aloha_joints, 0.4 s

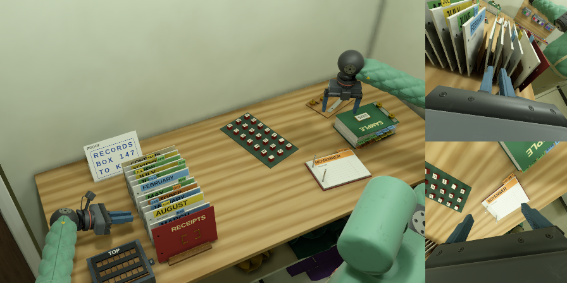R joints 113 89 -92 118 -79 108 79, 549 -571 258, 0 0 -100, -75 -66 0, 102. L joints 105 51 -123 87 -4 74 -94, 782 247 122, -35 -88 -33, -93 29 21, 15. Torso joints 539. Base. Camera -101 680 1388, 52 -49 -70, -68 -73 -1
[1.838, 0.892, -2.152, 1.523, -0.074, 1.299, -1.648, 0.13, 1.967, 1.546, -1.598, 2.058, -1.385, 1.882, 1.385, 0.93, 0.539, 0.000, 0.000, 0.000]

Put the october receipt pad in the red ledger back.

[1.820, 0.878, -2.141, 1.578, -0.078, 1.227, -1.644, 0.13, 1.968, 1.546, -1.597, 2.057, -1.385, 1.883, 1.385, 0.93, 0.539, 0.000, 0.000, 0.000]
